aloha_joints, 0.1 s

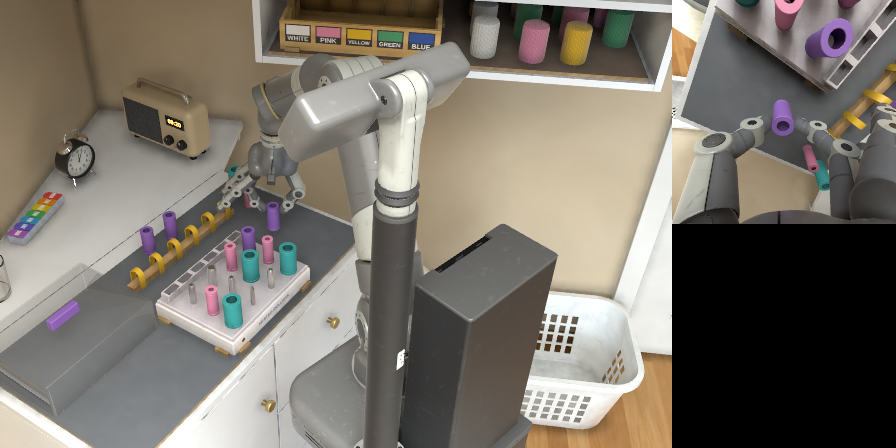R joints 25 29 8 95 -18 62 -79, 626 -172 917, 4 4 -100, 70 71 6, 25, tips 0 -27 175, 30 115 165, 0 21 177, -30 115 165. Torso joints 684. Base. Camera -505 680 1986, 57 -53 -62, -68 -74 1
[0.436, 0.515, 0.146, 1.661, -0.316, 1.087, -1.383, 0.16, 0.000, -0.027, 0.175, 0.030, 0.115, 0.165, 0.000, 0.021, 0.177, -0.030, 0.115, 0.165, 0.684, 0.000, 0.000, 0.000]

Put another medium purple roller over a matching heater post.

[0.442, 0.398, 0.164, 1.703, -0.325, 1.181, -1.441, 0.07, 0.000, -0.017, 0.172, 0.030, 0.107, 0.170, 0.000, 0.007, 0.172, -0.030, 0.107, 0.170, 0.684, 0.000, 0.000, 0.000]
